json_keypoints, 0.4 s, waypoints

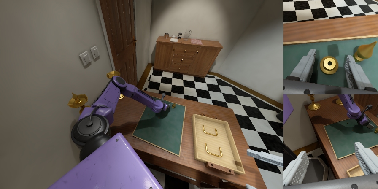R 373 -141 370, -13 83 -55, 97 21 9, 94. L 635 314 39, 78 10 -61, 12 -99 0, 60. Base. Head 48 46. Camera 105 59 734, 46 51 -72, 74 -67 0
{"right": {"points": [388.8, -240.7, 435.5, 317.8, -153.3, 365.1, 428.8, -129.6, 374.8]}, "left": {"points": [540.7, 302.4, 112.2, 639.7, 274.0, 38.7, 630.1, 353.6, 38.8]}, "base": [0.0, 0.0, 0.000], "head": [0.833, 0.807]}

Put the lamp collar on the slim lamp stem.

{"right": {"points": [387.9, -239.9, 435.8, 316.9, -152.5, 365.4, 427.9, -128.7, 375.2]}, "left": {"points": [543.4, 302.6, 102.3, 641.7, 274.5, 27.7, 631.6, 354.1, 27.6]}, "base": [0.4, 0.0, 0.000]}
